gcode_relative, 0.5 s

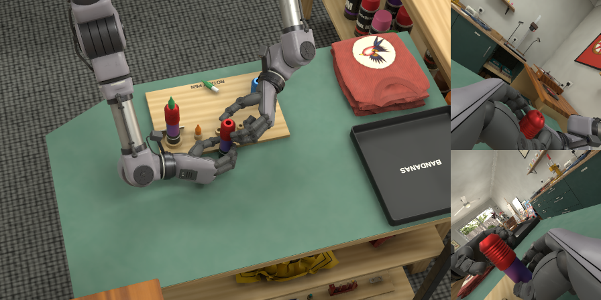R 243 52 859, -59 77 -23, 79 61 1, 22, tips 15 28 124, 22 66 125, 5 65 125, -12 43 55, -28 40 51. L 236 66 921, 21 -95 -23, -98 -22 -1, 40, tips 15 -20 124, 23 -74 126, 5 -74 125, -11 -40 66, -27 -38 60. Base. Camera 1181 -223 2321, -53 16 -83, 25 97 3

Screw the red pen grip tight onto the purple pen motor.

T1 G91 G1 X0.0 Y0.0 Z0.0 A0.0 B0.0 C0.0 S7.6
T2 G91 G1 X-0.4 Y-4.1 Z2.6 A0.2 B0.0 C22.7 S24.4
T2 M100 (thumb) 1.1 -8.7 -1.0
T2 M100 (index) -1.2 6.1 -0.9
T2 M100 (middle) 0.0 5.7 -0.9
T2 M100 (ring) -0.1 0.1 -1.0
T2 M100 (little) 0.0 0.0 -1.2
